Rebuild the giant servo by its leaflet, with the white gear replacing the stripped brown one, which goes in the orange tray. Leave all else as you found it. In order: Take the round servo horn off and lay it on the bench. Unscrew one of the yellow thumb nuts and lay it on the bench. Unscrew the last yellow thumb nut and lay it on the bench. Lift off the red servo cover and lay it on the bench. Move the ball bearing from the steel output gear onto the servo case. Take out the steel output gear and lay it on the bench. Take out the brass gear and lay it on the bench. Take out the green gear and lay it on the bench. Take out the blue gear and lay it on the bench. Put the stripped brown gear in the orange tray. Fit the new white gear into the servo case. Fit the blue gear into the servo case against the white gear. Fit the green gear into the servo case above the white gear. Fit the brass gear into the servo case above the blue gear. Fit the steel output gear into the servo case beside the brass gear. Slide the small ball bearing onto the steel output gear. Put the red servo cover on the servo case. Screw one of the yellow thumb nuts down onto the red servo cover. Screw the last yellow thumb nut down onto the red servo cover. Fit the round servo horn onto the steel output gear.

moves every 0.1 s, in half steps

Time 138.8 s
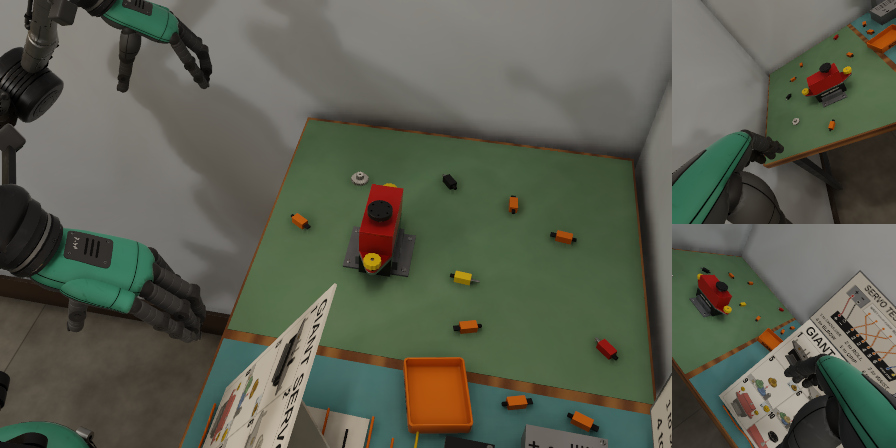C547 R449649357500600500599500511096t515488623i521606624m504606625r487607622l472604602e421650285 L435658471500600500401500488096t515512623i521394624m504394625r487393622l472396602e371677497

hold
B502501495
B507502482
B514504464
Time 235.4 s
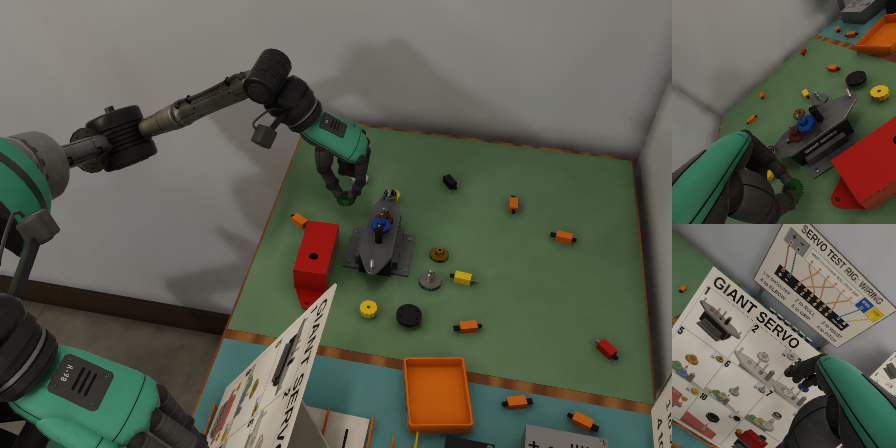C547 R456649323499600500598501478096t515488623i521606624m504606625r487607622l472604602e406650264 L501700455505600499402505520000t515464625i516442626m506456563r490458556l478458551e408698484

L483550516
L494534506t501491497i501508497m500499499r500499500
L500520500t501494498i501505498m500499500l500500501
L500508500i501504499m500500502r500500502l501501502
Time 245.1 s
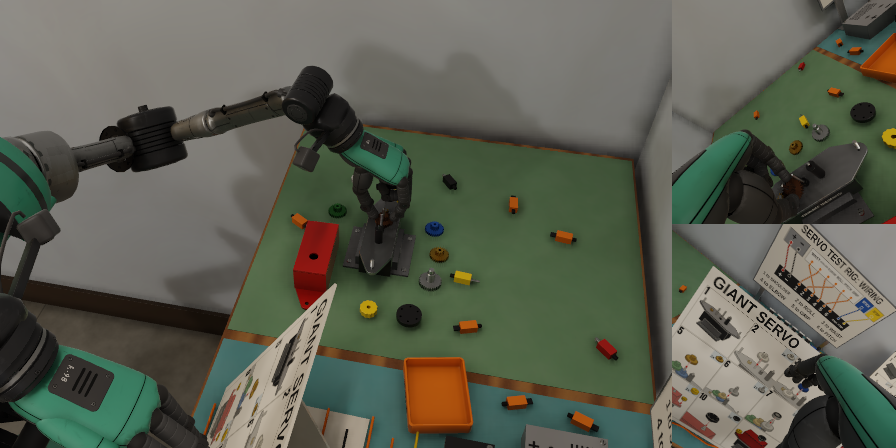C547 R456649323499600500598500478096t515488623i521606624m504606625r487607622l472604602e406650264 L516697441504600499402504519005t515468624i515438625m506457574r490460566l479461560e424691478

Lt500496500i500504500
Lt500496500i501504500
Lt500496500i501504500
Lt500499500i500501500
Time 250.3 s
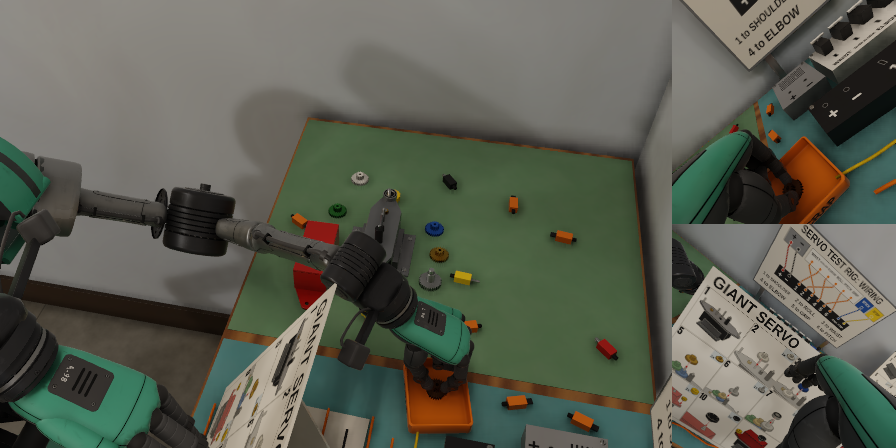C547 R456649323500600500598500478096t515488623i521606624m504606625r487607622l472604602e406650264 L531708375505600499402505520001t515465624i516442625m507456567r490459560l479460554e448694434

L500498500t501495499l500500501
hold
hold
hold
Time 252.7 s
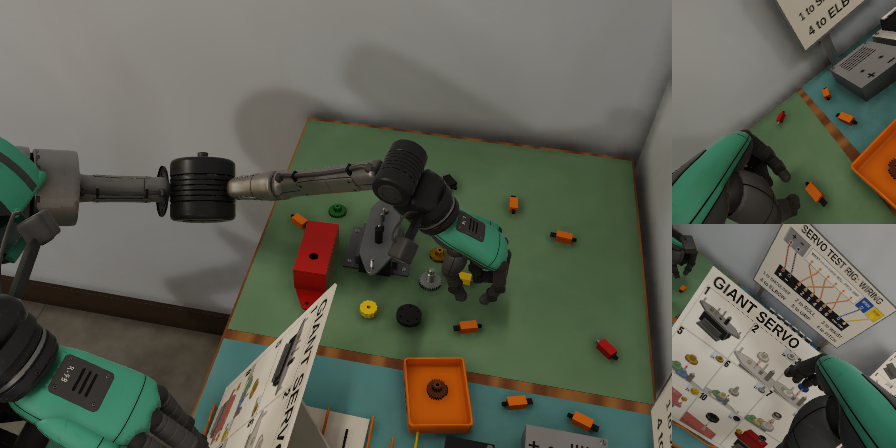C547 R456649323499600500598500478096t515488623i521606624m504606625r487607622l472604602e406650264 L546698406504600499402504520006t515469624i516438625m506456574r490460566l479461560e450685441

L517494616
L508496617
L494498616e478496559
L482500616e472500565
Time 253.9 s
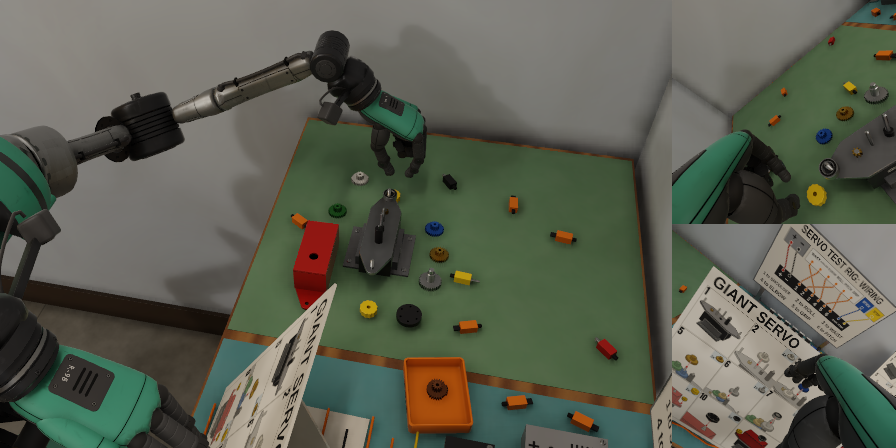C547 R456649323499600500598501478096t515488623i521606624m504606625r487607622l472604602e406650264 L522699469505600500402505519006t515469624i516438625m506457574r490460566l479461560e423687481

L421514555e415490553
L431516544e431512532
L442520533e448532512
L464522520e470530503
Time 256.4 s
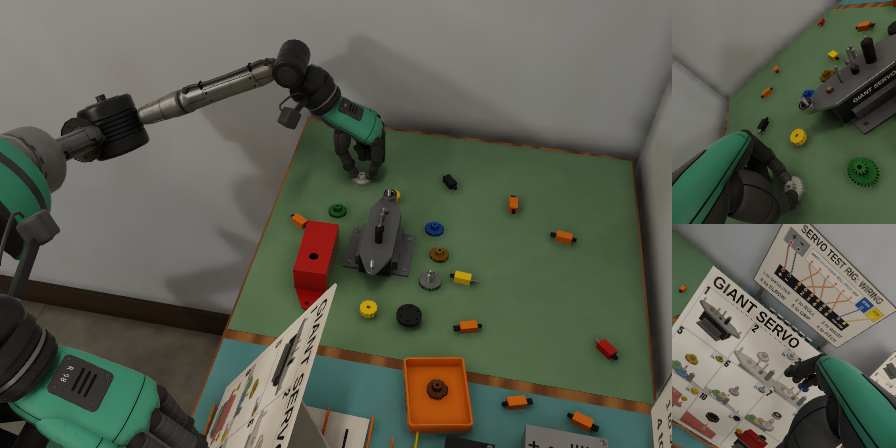C547 R456649323499600500598500478096t515488623i521606624m504606625r487607622l472604602e406650264 L509708477504600499402504520000t515464625i516440626m506457574r490460566l479461560e406692487

L500502500t500496498i501509498m500500497r500500497l501500497
Lm500500497r500500497
Lm500500497r500500497l501499497
Lm500500497r500500497
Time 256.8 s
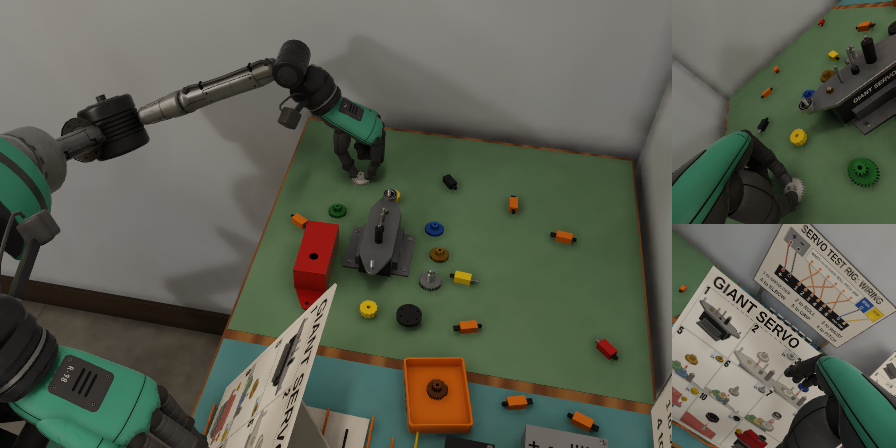C547 R456649323499600500598501478096t515488623i521606624m504606625r487607622l472604602e406650264 L509708477504600499402505520001t515465624i516442626m506456570r490460562l479461556e406693487

hold
Lm500500497r500499498l500499498
L500496500
L499488497
L503466483
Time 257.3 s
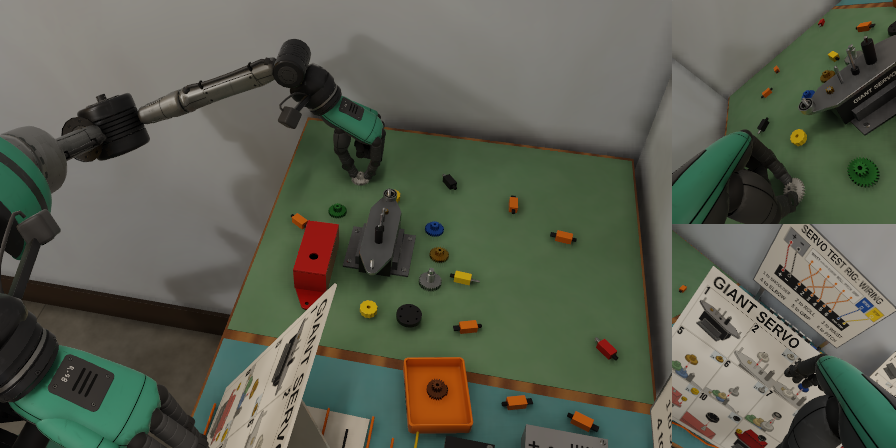C547 R456649323499600500598501478096t515488623i521606624m504606625r487607622l472604602e406650264 L509707476504600499402504520001t515465624i516442626m507456567r491459559l479459553e406692488

L508446465
L511436444
L515438427
L517442414
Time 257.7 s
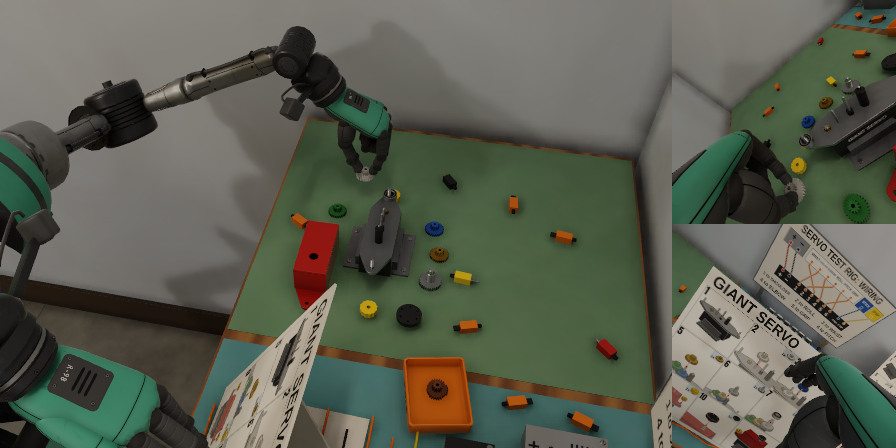C547 R456649323500600500598500478096t515488623i521606624m504606625r487607622l472604602e406650264 L511696466504600499402504520001t515465624i516442626m507456567r491459559l479459553e412685488

L518448410
L519456408
L519464413
L515484430
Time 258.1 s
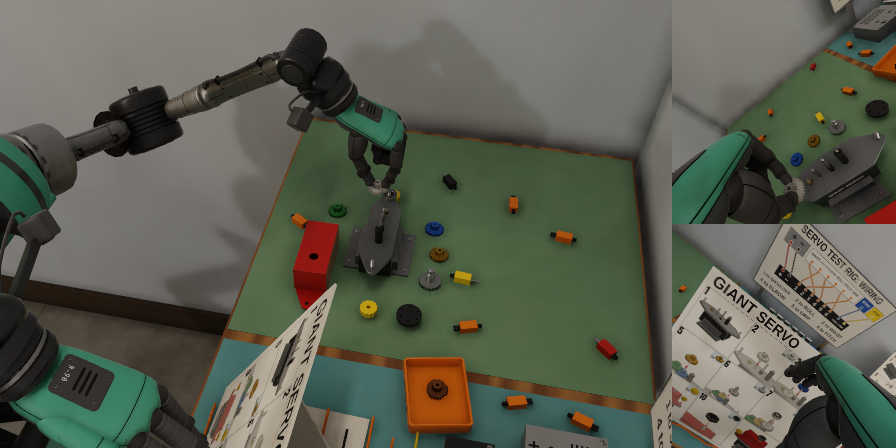C547 R456649323499600500598500478096t515488623i521606624m504606625r487607622l472604602e406650264 L515687448504600499402504519001t515465624i516442626m507456567r491459559l479459553e424685481

L511502452
L505512477
L500512493
hold
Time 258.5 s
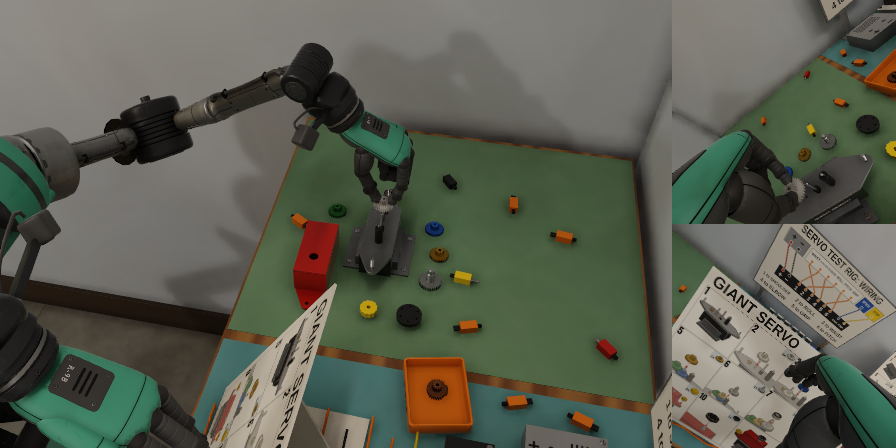C547 R456649323499600500598500478096t515488623i521606624m504606625r487607622l472604602e406650264 L516689441504600499402504519001t515465624i516442626m507456567r491459559l479459553e427686478

hold
hold
L500500500
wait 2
L499502502
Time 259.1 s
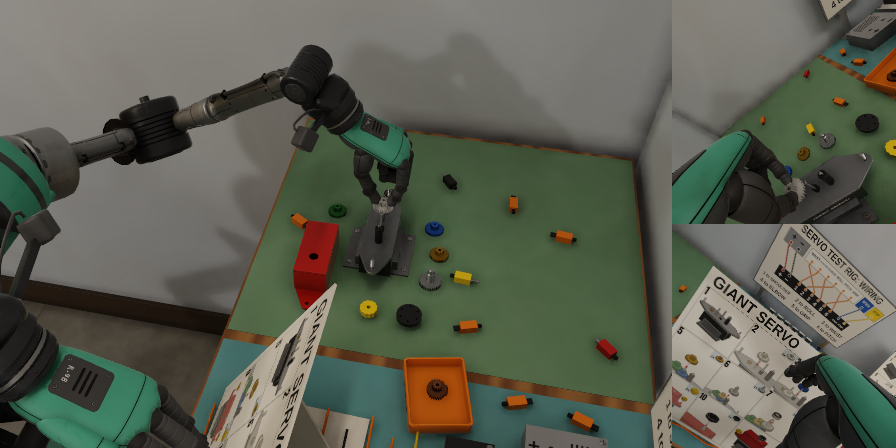C547 R456649323499600500598501478096t515488623i521606624m504606625r487607622l472604602e406650264 L516689441504600499402504519001t515465624i516442626m507456567r491459559l479459553e426686478

L499506502
L500508500
L500510500
L500512500
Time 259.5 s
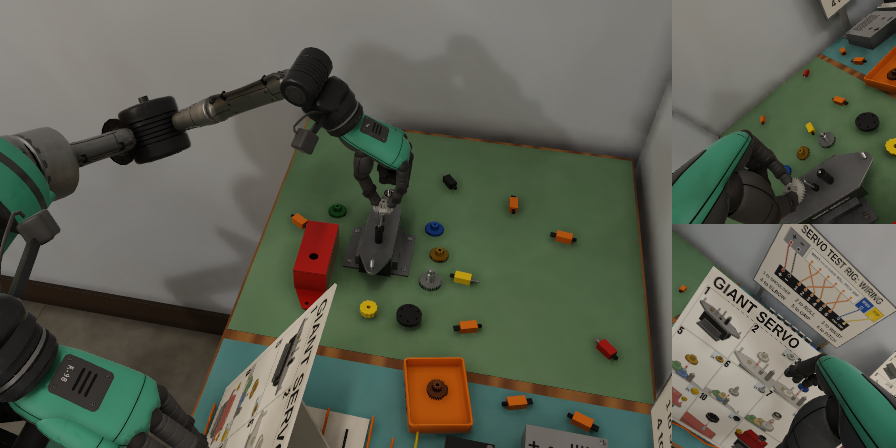C547 R456649323500600500598500478096t515488623i521606624m504606625r487607622l472604602e406650264 L516690442505600499402505519001t515465624i516442626m507456567r491459559l479459553e426687478

L500516500
L500522500
L500526500
L502502501
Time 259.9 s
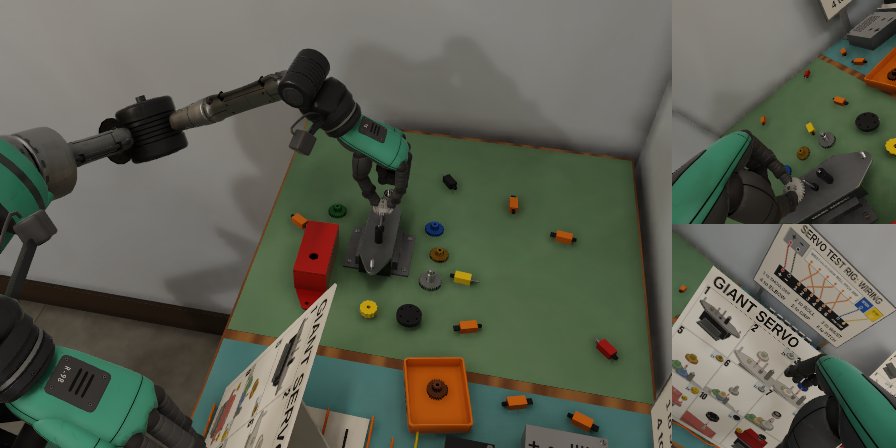C547 R456649322500600500598500478096t515488623i521606624m504606625r487607622l472604602e406650264 L516690442506600499402506519001t515465624i516442626m507456567r491459559l479459553e425687479

L503502499501500503500
L503502499
hold
hold
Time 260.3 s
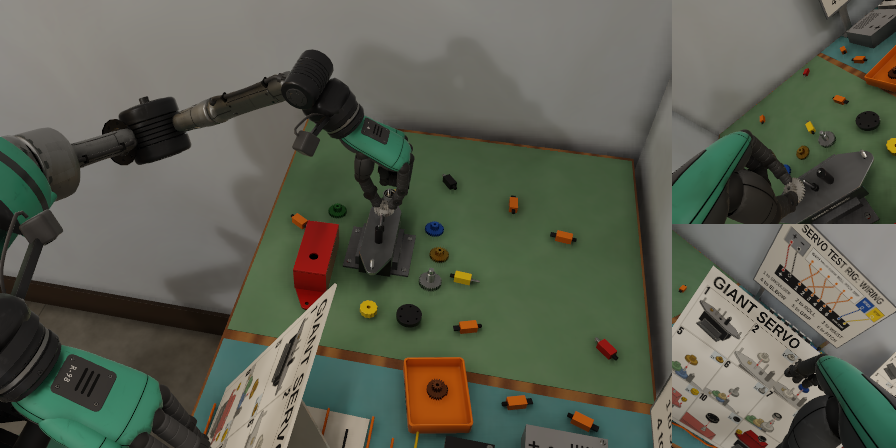C547 R457649323499600500598501478096t515488623i521606624m504606625r487607622l472604602e407650264 L517691442505600499402505519001t515465624i516442626m507456567r491459559l479459553e426687478

hold
L498502499
L498506499
L498510499
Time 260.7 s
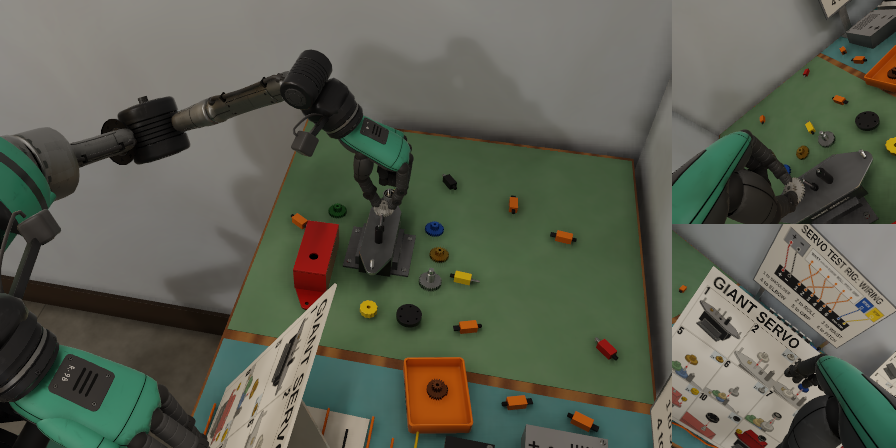C547 R456649323499600500598501478096t515488623i521606624m504606625r487607622l472604602e406650264 L516691442505600499402505519001t514465624i516442626m507456567r491459559l479459553e425687478

L498512499
L498512499501502503500
L500512500
L500512500
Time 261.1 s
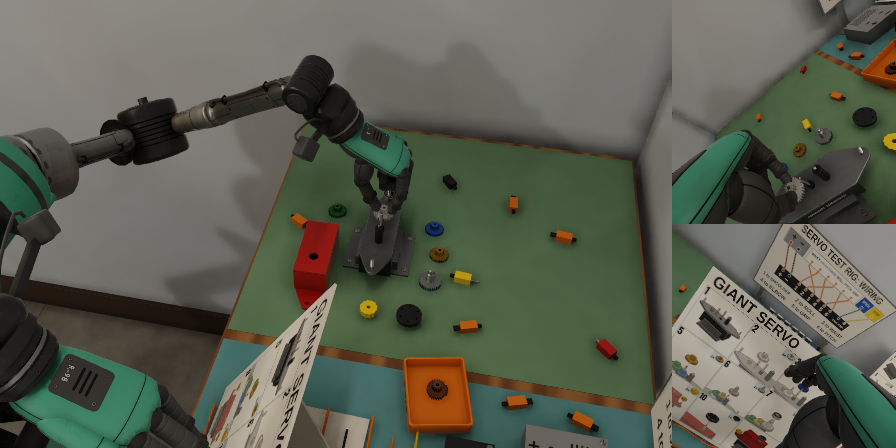C547 R456649323499600500598501478096t515488623i521606624m504606625r487607622l472604602e406650264 L516694442504600499402504520001t514464624i516441626m507456567r491459559l479459553e425688479

L498512499
L498510499
L498512499
L498512499
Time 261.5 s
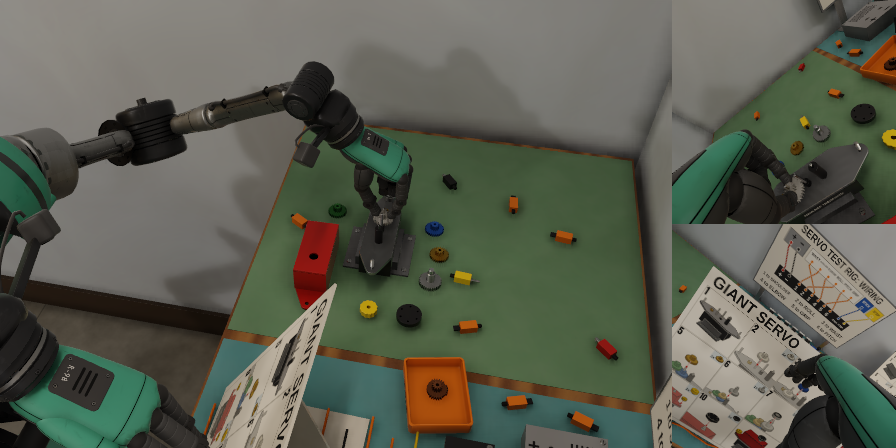C547 R456649323499600500598501478096t515488623i521606624m504606625r487607622l472604602e406650264 L516696442504600499402504520001t514464624i516441626m507456567r491459559l479459553e424689479

hold
hold
hold
Lt501496499i501507498r499499500
Lt501500500i500502499m500500502r500500502l501501502
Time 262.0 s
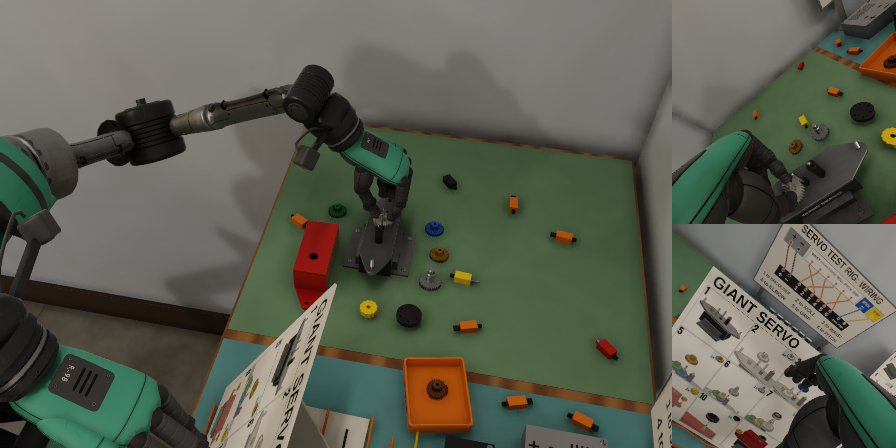C547 R456649323499600500598501478096t515488623i521606624m504606625r487607622l472604602e406650264 L516697442504600499402504520001t514464624i516441626m507456567r490459559l479459553e424689479

Lt501503500i500498499r500500504l501502503
Lt501505500i500496499m500500507l501502504
Lt501505501
Lm500501503r500500502l500500502
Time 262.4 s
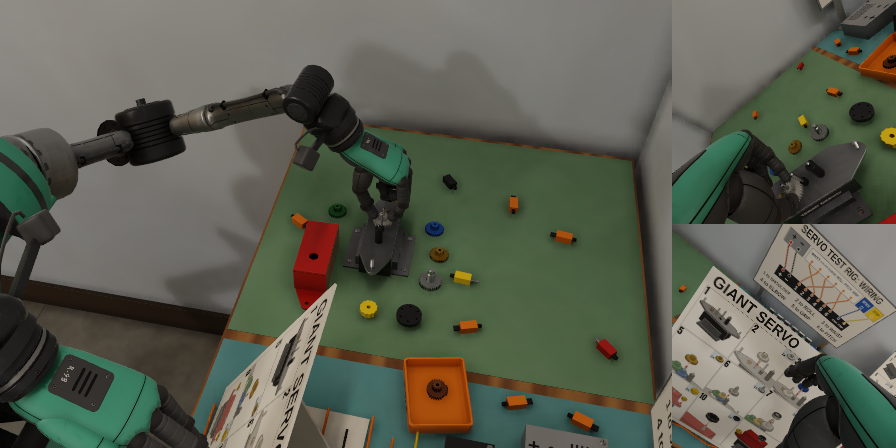C547 R456649323499600500598501478096t515488623i521606624m504606625r487607622l472604602e406650264 L516697441504600499402504520005t515468624i516439625m507457572r490459563l479461557e424689479

L499494502t500501500m500500501
L499484502r500500502l500500501
L505472510l500500501
L514464527r500501501
